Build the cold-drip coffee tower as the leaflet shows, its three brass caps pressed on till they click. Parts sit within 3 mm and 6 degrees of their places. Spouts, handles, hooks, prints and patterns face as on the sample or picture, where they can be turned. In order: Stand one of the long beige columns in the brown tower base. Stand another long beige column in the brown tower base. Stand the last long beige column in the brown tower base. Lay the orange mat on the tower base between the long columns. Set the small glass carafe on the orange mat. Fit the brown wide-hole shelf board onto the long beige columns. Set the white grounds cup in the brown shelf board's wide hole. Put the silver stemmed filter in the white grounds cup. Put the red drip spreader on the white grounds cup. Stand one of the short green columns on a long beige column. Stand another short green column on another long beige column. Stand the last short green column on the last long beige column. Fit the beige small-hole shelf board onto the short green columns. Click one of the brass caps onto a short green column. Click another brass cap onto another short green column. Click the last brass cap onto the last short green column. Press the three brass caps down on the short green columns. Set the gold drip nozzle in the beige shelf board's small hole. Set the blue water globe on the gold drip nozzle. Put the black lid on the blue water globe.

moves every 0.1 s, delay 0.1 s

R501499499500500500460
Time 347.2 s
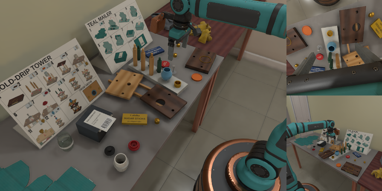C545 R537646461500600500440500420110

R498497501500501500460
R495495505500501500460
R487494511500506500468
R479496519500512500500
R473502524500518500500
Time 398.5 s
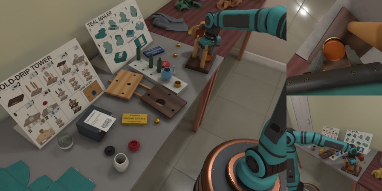C545 R590695519500600500408500461059

R500506499
R500505499
R500504499
hold
hold
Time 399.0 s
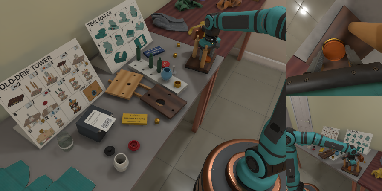C545 R590697519500600500408500461059

hold
R500500499501500500511
hold
hold
R501498499500500500500
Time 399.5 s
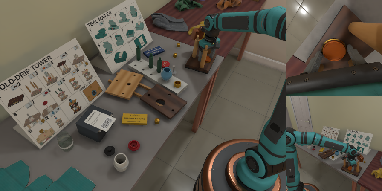C545 R590698519500600500408500461070

R501495499
R500489499
R499477499
R497461499
R491448499500500500508
R481439498
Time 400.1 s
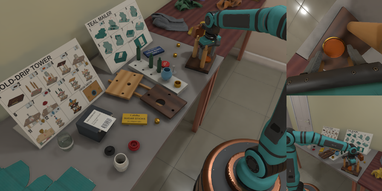C545 R590690519500600500408500461072

R470441493
R458447486
R449457476
R442467468500501500500
R440477462
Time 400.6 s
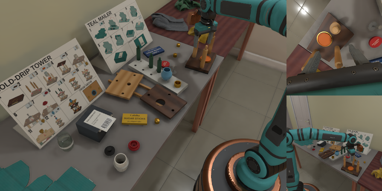C545 R575669515500600500408501461078

R439485457500502500500
R440491453500502501500
R440496451500502501500
R442499449499502501500
R442501448499502501500
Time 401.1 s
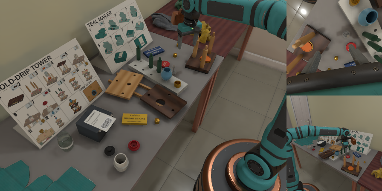C545 R551664498501600501407501463078

R443503447499502501500
R444504447500502500500
R444505446500502500500
R444505446500502500500
R445506446499502501500
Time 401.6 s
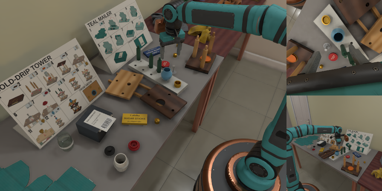C545 R528665477501600501406501466078

R445507446499502501500
R445507446499503501500
R445507446
R445507446499502501500
R446508446499502501500
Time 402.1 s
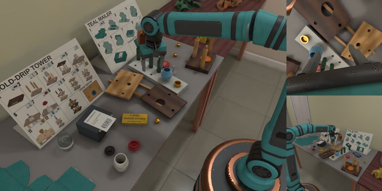C545 R505668456501600500405501469078

R446508446499502501500
R446507446500502501500
R445507446500502500500
R445507446499502500500
R446507446499503500500
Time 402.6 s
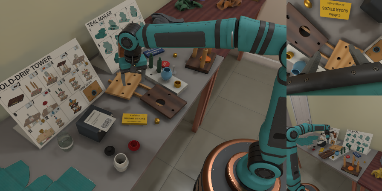C545 R485671437500600500404500471078

R446506446
R446505446499502501500
R445505447499502501500
R445504447499502501500
R445504448500502501500
